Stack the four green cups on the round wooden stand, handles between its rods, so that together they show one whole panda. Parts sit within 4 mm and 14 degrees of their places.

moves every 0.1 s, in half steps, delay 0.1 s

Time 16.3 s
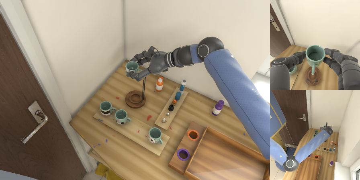C553 R504682418423558527532500595051t500463676i515537678m485537678e608644294

R515568493
R504584499
R498592501e485536492
R498592501e485536492
R498592501e482536495
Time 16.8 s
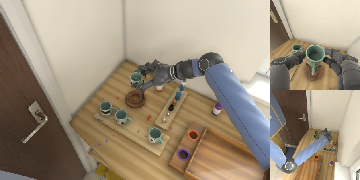C553 R508701417422557526532500595051t500463676i515537678m485537678e607651290

R497592499500502500500e480538496
R497582499e482532497
R497570499e483528499
R496550499e486518502
R496532499
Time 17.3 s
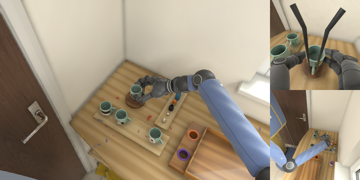C553 R508723417422557527533500595051t500463676i515537678m485537678e603660289

R498520501
R499514498
hold
R497500499
hold
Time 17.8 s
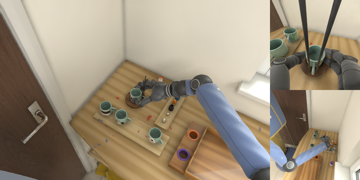C553 R508729417423557527533500594051t500463676i515537678m485537678e601662289

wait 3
R500496500
hold
R497496499
hold
hold
